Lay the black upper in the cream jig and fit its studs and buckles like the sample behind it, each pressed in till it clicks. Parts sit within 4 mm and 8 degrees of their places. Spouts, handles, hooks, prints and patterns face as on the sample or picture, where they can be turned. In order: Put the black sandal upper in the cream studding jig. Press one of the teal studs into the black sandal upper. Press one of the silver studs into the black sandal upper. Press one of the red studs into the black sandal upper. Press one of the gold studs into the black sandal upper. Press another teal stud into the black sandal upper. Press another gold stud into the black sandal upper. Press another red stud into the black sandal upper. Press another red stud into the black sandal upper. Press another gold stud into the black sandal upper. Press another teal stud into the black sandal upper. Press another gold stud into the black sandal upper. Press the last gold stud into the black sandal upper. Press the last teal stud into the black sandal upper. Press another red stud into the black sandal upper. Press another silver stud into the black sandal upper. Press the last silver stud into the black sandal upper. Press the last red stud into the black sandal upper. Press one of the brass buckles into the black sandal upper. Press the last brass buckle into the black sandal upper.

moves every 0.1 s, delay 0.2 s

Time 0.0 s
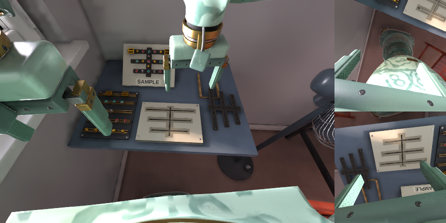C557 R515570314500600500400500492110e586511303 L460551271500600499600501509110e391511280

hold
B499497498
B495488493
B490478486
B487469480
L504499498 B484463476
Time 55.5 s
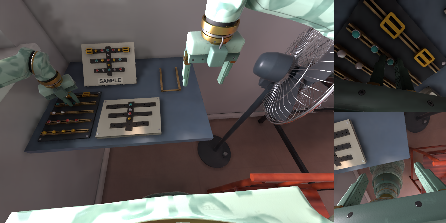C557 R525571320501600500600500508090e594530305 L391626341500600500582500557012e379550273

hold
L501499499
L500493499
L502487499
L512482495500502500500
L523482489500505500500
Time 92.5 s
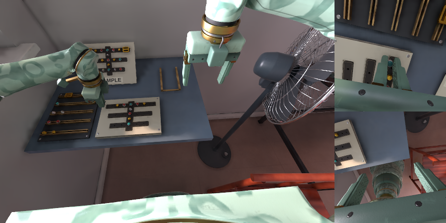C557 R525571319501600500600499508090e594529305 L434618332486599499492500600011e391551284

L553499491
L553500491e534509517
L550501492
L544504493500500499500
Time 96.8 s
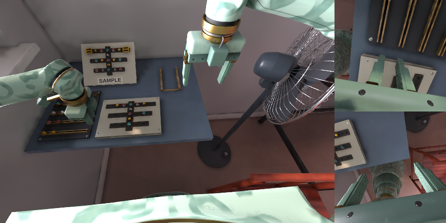C557 R525571319500600500600500508090e594529305 L417619313487599499492500600022e372549263

L449500487500500501500
L452500488
L458501489
L472505492
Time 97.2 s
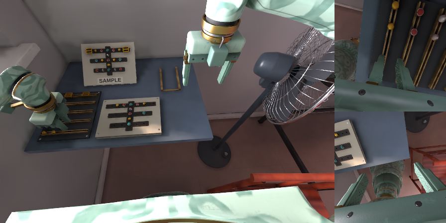C557 R525571319500600500600500508090e594529305 L395619307486599499492500600022e365546247

L486508496
L495506499
hold
hold
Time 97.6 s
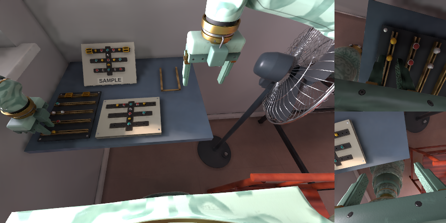C557 R525571319500600500600500508090e594529305 L384621304486599499492500600022e364545242

hold
L501505499
L501511498
L500510499
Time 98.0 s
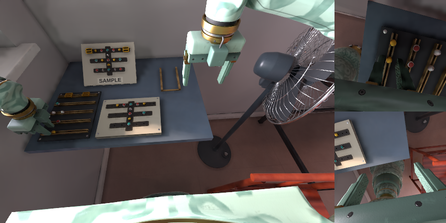C557 R525571319500600500600500508090e594529305 L384622304486599499492500600022e364546242

L500506500
hold
hold
L500499500500500500478
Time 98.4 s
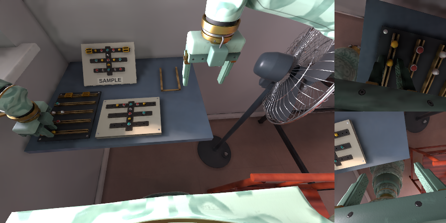C557 R525571319501600500600500508090e594529305 L384626304486599499492500600022e364547243

hold
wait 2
L501499499
L500494499
L502487500
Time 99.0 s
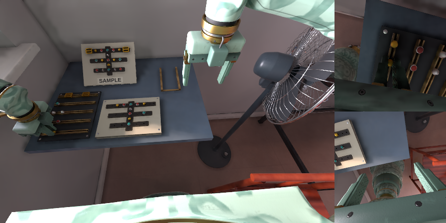C557 R525571319501600500600500508090e594529305 L384625304486599499492500600010e364547243

L512482502
L524481506
L536488510
L545496512
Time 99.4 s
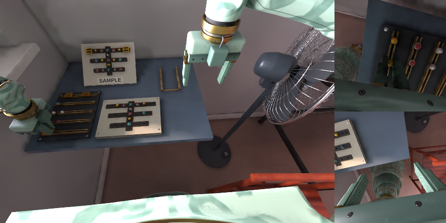C557 R525571320501600500600499508090e594529305 L388620305486599499492500600010e364546245

L549499513
L549500513
L549500513
L549500512500500499500
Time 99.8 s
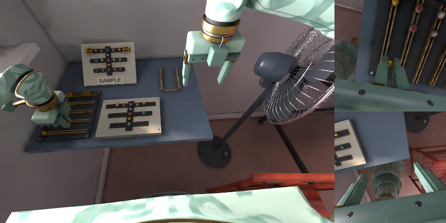C557 R525571319501600500600499508090e594529305 L407618310486599499492500600010e371549260

L549499513
L549499513
L549499512
L549499513
